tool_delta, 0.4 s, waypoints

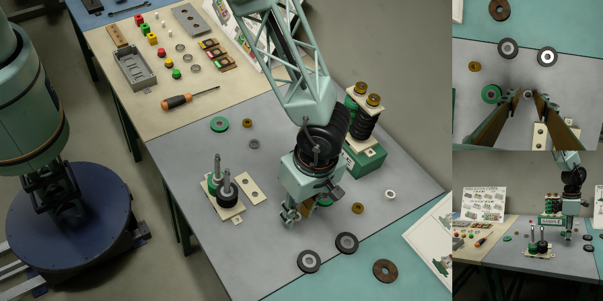R 182 938 493, 0 100 0, -87 0 -49, 40. Camera 970, 0 81 59, 100 0 0

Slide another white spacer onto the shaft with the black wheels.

R499501506500500500500
